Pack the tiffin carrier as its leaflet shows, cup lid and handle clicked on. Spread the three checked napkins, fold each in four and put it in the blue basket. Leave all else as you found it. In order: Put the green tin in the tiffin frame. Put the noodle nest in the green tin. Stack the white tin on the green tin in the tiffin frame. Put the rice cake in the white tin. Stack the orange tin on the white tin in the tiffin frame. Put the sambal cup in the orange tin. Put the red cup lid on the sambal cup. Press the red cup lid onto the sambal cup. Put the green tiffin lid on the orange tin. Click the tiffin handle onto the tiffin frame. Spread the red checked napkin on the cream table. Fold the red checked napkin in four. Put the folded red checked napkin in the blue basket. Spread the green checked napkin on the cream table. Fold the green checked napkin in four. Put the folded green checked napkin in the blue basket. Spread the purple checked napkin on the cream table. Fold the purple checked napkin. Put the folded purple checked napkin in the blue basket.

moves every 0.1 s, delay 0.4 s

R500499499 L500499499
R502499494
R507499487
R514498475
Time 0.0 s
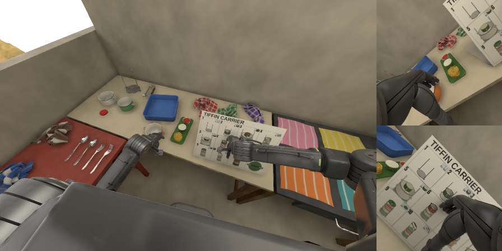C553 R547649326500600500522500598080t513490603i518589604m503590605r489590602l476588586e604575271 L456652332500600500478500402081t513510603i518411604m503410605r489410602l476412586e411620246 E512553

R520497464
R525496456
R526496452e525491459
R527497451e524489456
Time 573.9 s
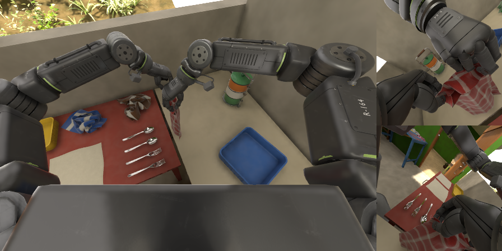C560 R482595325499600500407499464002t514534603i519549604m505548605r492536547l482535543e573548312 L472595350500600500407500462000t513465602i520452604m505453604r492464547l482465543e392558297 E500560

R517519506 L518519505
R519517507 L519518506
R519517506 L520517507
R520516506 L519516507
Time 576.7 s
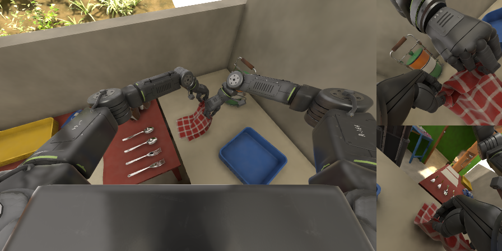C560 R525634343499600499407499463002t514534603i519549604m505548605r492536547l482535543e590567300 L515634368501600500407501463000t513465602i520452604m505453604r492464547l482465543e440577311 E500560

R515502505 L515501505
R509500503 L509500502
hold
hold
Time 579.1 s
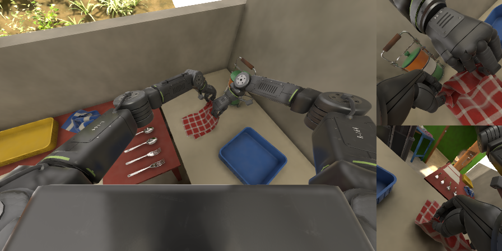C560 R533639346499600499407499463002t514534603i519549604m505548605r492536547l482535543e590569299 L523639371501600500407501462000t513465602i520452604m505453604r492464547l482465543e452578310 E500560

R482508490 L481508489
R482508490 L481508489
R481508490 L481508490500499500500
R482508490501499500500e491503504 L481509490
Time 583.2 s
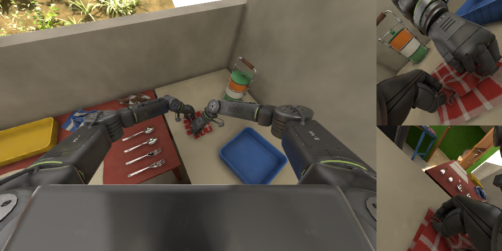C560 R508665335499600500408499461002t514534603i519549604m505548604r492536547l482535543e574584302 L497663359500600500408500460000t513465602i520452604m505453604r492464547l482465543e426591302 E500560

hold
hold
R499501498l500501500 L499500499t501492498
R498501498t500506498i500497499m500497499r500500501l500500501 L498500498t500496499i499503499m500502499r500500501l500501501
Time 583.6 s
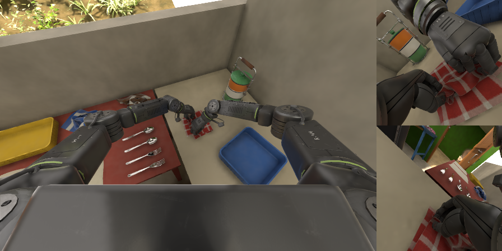C560 R508665335499600500408499461002t514534603i519549604m505548604r492536547l482535543e574584302 L497664359500600500408500460000t513465602i520452604m505453604r492464547l482465543e426591302 E500560

R497501498t499497500i500502500m500503500r500499505l501499505 L497500498t500505501i500497500m500496500r500501503l501502503
R496501497t499493501i501503501m500505501r500497506l500499504 L496500497t499509502i500496501m501495501r500502507l501502506
R496501497t499487501i501508501m500510501r500499506l500499505 L496500498t499515502i501491501m501490501r500501504
R496501497t499490501i501505501m500507501l500499503 L496500497t500508502i500496501m500496502
R496501498t499485501i500510500m500511501r500500503 L496499498t500509500i500493500m500493500r500500502
R497501497t499490501i500506500m500506501 L497500497t500502500i500498500m500498500l500500501
R497501497t499485500i500511500m500511500r500500501l500500501 L497500498t500507500i500493500m500493500l500500501
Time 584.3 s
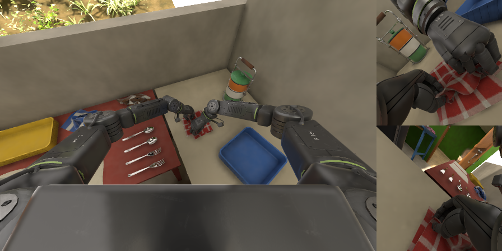C560 R507665334499600500408499461007t513531603i520551605m505550604r492534552l482534547e574585302 L496664358500600500408500460009t513470604i520448605m505449604r492466552l482467547e425591302 E500560

R497501497t499489500i500502500m500507500 L497500498t500502500i500499500m500498500r500500502l500500501
R497501498t499485500i500504500m500510500 L496500498t500507500i500494500m500494500
R497501498t500488500m500507500 L496500497t500502500i500499500m500499500
R497501497t500488500i500504500m500508500 L496500497t500507500i500493500m500493500
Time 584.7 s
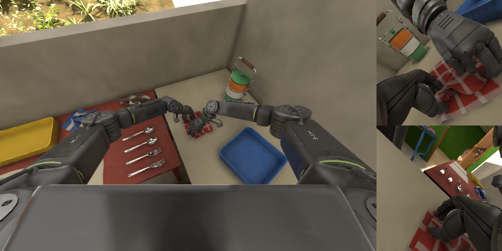C560 R506665334499600500408499461027t513520604i520560605m505560605r492533555l482533549e574585302 L495664358500600500408500460025t513479604i520442605m505442605r492466554l482467549e425591302 E500560

R497501497m500502500 L497500498m500495500
Rt500498500i500499500 L498500498
Rt501510501i499495500m500495500r500500499l500500499
Rt501518499i499492499m500493499r500500497l501500498
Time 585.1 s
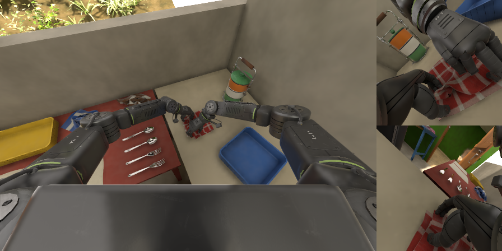C560 R505665334499600500408499461047t512508604i520565605m505570605r492534556l482533550e573585302 L493664357500600500408500460035t512484604i520437605m505437605r492466556l482467550e423591301 E500560

Rt501503500i500503500m500498500r499500500l501500500
Rt501502500i500499500m500499500r500500501 L500499499
Rt501504500i500495500m500496500r500500501l500500501
Rt501507500r500500497l500500498
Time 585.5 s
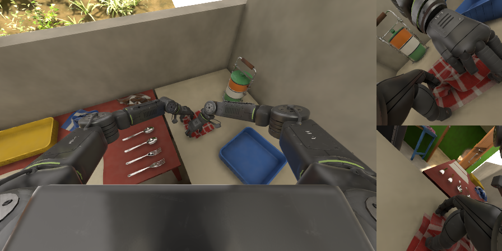C560 R504665333500600500408500461047t512506604i520564605m505570605r492534555l482533550e573585303 L493665357500600500408500460044t512489604i520433605m505432605r492466556l482467550e423591301 E500560

Rt501505500r500500497
Ri500498500m500498500
Rr500501498l500500498
Rt500502500l500501499 L501500500
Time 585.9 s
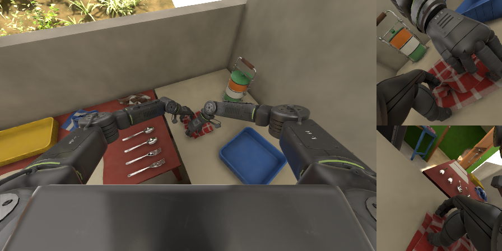C560 R504665333500600500408500461037t512513604i519560605m505565605r492534555l482533550e573585303 L493665357500600500408500460044t512489604i520432605m505432605r492466556l482467550e423591301 E500560

Rr500501500
Rr500500501l500500501
Rt500501500
Rr500499501
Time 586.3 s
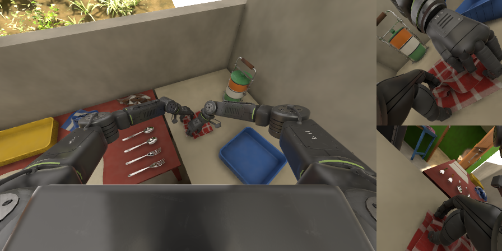C560 R504665333500600500408500461032t513515604i519557605m505563605r492534551l482533547e573585303 L493665357500600500408500460044t512489604i520432605m505432605r492466556l482467550e423591301 E500560

Rr500500501l501500501
Rr500500501
R500498499r500500501 L500496499
R500492499r500500501l500500501 L500491499
R501484499t500501500i501501500 L500483499t500501500i500499500m500499500
R502476500t500498500i501505500m500503500r500500501 L502475499
R509474502500501500500t500496500i500510500m500505500r500500501l500500501 L507474502
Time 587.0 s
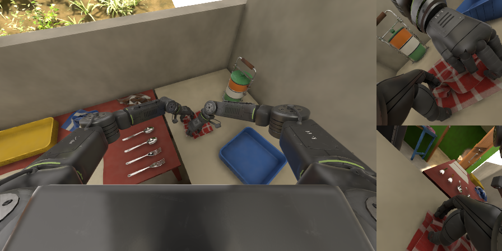C560 R504665333500600500408500461032t512514604i519556605m505562605r492534553l482533548e573585303 L493665357500600500408500460044t512489604i520432605m505432605r492466556l482467550e423592301 E500560

R519479505500502500500t500495500i500511500m500506500r500500501e516486499 L516478506
R527484508500503500500r500500501e518487497 L525484510
R532487510500504500500 L529487512
R533488511500504500500 L531488512500501500500
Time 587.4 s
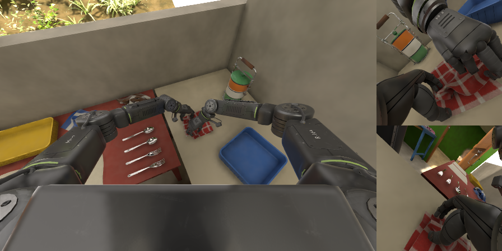C560 R504660333499600500408499461034t512514604i520559605m505564605r492534554l482533549e576581303 L493659357500600500409500460046t512490604i520432605m505432605r492466556l482467550e421589302 E500560

R533488511500504500500 L530488512
R529489509500503500500 L527489511501501500500
R524491507 L522491509
R517493504500502500500 L515493506
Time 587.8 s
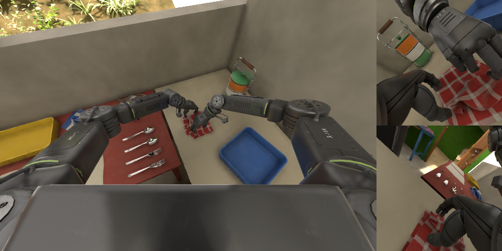C560 R513654336499600500407499464045t512510604i520569605m505569605r492534555l482533550e583577301 L501654361500600500408500460046t512490604i520432605m505431605r492466556l482467550e429587305 E500560

hold
R503498500
L500498499500500500500
hold
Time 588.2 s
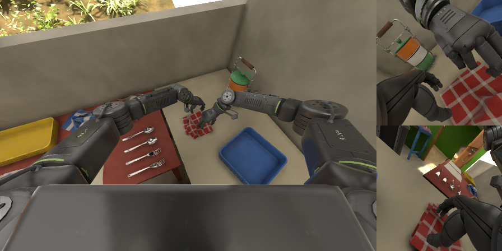C560 R522651339499600500406499467046t512510604i520569605m505569605r492534555l482533550e588576299 L510651365500600500408500461046t512490604i520432605m505431605r492466556l482467550e438586307 E500560

L499499498
hold
hold
R500502500500499500500t500501500i500499500m500499500 L501502500t500499500i500501500m500501500
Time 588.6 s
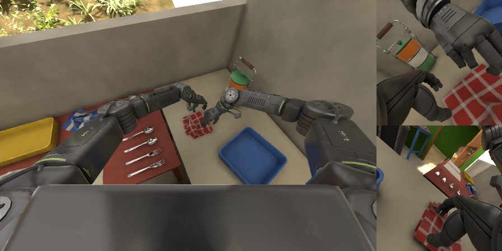C560 R524651340499600500405499468046t512510604i520569605m505569605r492534555l482533550e588576298 L511650366500600500408500461046t512490604i520432605m505431605r492466556l482467550e439585307 E500560

R500505502500498500500 L502505501
R501509504500497499500 L505509502500499500500
R502512506500496499500 L506512503
R502514507500496499500 L507514504501498500500
R502515506500496500500 L507515503501498500500
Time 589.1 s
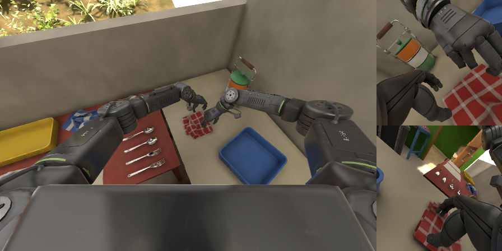C560 R524651340499600500405499468045t512510604i520568605m505568605r492534555l482533550e588576299 L511651366500600500408500461045t512490604i520432605m505432605r492466556l482467550e440586307 E500560

R501515504500497500500 L506516502
R501516501 L504516501
R500516500e488508503 L502517500
R499517499 L501517499
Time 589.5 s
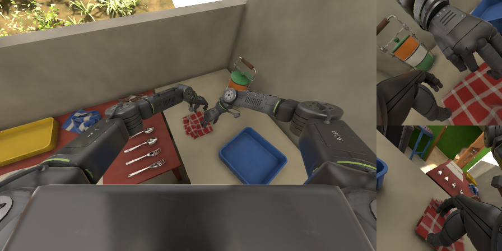C560 R525655342500600500407499464044t512511604i520568605m505568605r492534555l482533550e583579300 L514655367500600500409500460044t512489604i520432605m505432605r492466556l482467550e446587306 E500560

R499514499 L500514498
R499511499 L499511498
hold
hold
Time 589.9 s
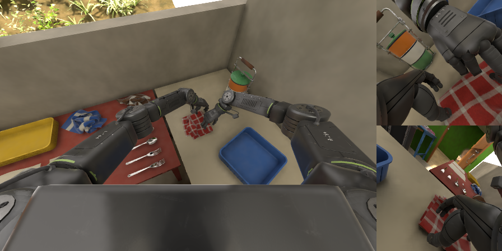C560 R525661343499600499408499461044t512511604i520568605m505568605r492534555l482533550e580582300 L515661368500600500409500459044t512489604i520432605m505432605r492466556l482467550e454589304 E500560

hold
hold
hold
hold
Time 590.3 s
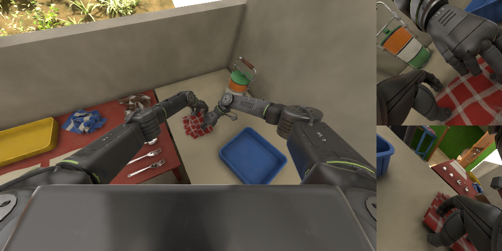C560 R525665343499600499408499462044t512511604i520568605m505568605r492534555l482533550e578583300 L515665368500600500409500459044t512489604i520432605m505432605r492466556l482467550e459589303 E500560

L498499497
L497499496
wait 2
Lt501500500
hold
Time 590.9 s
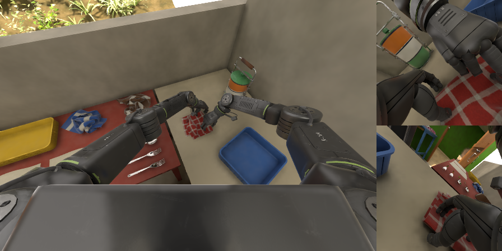C560 R525665343500600499408499462044t512511604i520568605m505568605r492534555l482533550e578584300 L515665368500600500409500459044t512489604i520432605m505432605r492466556l482467550e458589303 E500560

hold
R499500499
R499502499 L499500498
hold
R500502499
R500502499
Rm500500501 L499500497
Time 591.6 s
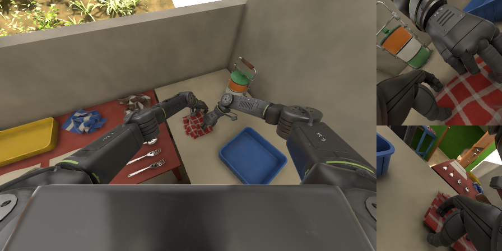C560 R525665343500600499408499462044t512511604i520568605m505568605r492534555l482533550e578584300 L515665368500600500409500459044t513489604i520432605m505432605r492466556l482467550e458590303 E500560

R499501499i500500501
hold
Lt500501500
R500501499
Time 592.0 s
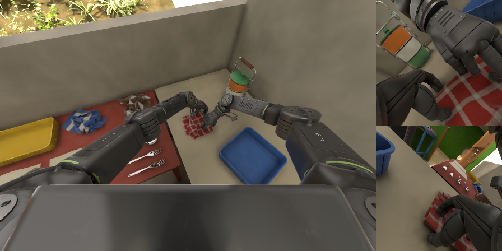C560 R525665344499600499408499462044t512511604i520568605m505568605r492534555l482533550e578584301 L515665368500600500409500459044t513489604i520432605m505432605r492466556l482467550e458590303 E500560

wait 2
R499501499t500502500i500498500m500499500 Lt501498500i500501500m500501500
Rt501508499i500496499m500496499r500500499 Lt501492500i500504500m500504500r500500499l500500499
R499500499t500502500i500498499m500499499r500499500 Lt500498500i500501500m500501500l500501500
Rt500508499i499495499m500495499r500500499l500500499 Lt501491499i500504499m500504499l500500499
R500500499t500500501i500498501m500498501r500500501l500499500 Lt500498500i500502500m500502500l500500501
Rt500503500i500498500m500499500 Lt500497500i500502500l500499500
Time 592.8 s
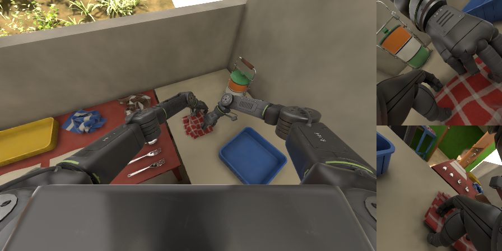C560 R525665344499600499408499462043t512512604i520567606m505567605r492534555l482533550e578584301 L515665368500600500409500459043t512488604i520433605m505433605r492466556l482467550e459590303 E500560

Rt501509499i500495500m500496500r500500499l500500499 Lt501491499i500505500m500504500r500500499l500500499
R500501499t501517496i499490498m500492498r500500497l501500498 Lt500497500i500501500m500501500r500500501l501500500
Rt501516496m500491498 Lt501492499i500504499m500504499r500500499l500500499
Rt501512497i499491499m500492498r500500498l501501498 Lt500501500i500501500m500501500r500500501l500500501
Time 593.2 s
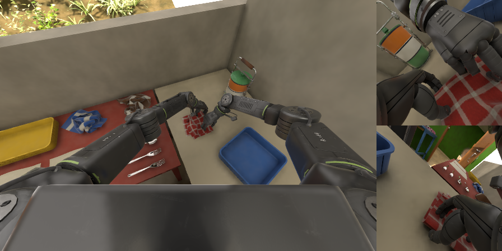C560 R525665344499600499408499462034t513517604i520564605m505564605r492534555l482533549e578584301 L515665368500600500409500459035t513484604i520437605m505437605r492466555l482467550e459590303 E500560

Rt500504500i500496500m500496500r500500498l501500498 Lt500493499i500504499m500504499r500500499l500500499
Rt499499501m500499500r500500498l500500498 Lt501488497i499506499m500506498r500500498l500500498
Rt499497501m500500501r500500498l500500498 Lt501484496i499507499m500507498l501500498
Rt499497501i500500501r500500498 Lt501491498r500500498l501500498
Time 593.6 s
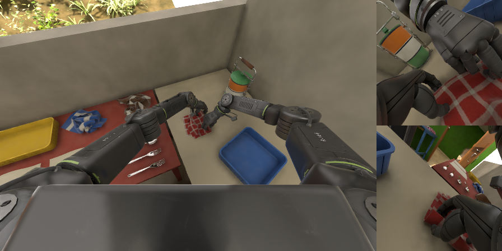C560 R526665344499600499408499462012t514531601i519556604m505556603r492534553l482533548e578584300 L515665368500600500409500459027t513480604i520440605m505440605r492466555l482467549e459590303 E500560

Rt499497501m500501501r500501499l500501499 L499499498t500499500i500502500m500502500r500500498l501499498
Rt500497501l500501500 L499500498t499504502m500500501r500500498
Rr499501501l500500501 Lt499505503i501499501m500499502r500500498l500500498
Rt500498501r499500502l500500502 L499500498t499505502r500499498l500500498
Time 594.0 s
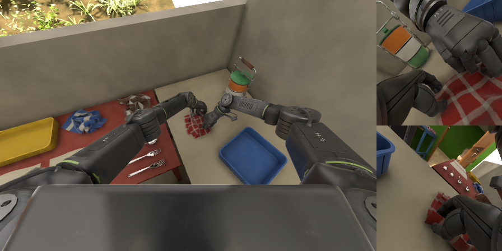C560 R525665344499600499408499462011t513530602i519554604m505554604r492534550l482533545e578584300 L515666368500600500409500459010t514468601i519446604m505446603r492466553l482467548e458590303 E500560

Rr500500502 L498501498l500500499
Rr500500502l500500502 Li500501500m500501500r499499501l500500501
Rt500499500i501501500 L498500498
Rt500497500i501502500m500502501r500500502l500499502 Lt500506501i500499500m500499500r500501503
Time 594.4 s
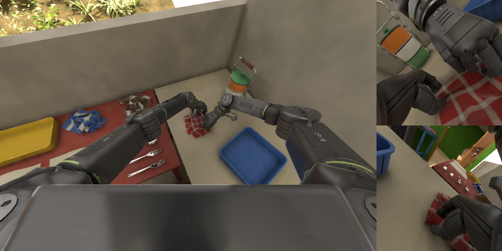C560 R525665344499600499408499462014t513527603i519554605m505555604r492535550l482534545e578584300 L515666368500600500409500459010t513469602i520446605m505446604r492466551l482466545e460589303 E500560

Rt500496500i501503500m500503501r500499502l500499502 Lt499509502i500497501m500496501r500501504l500500501
Rt500496501i500504501r500499502 Li500496501r500501504l500500501
Rt500497500 Lt499509502i500497500r500500502l500500501
Ri500504501m500503501r500500501l501500501 Lt500509502i500497500m500499500r500500502l500500501
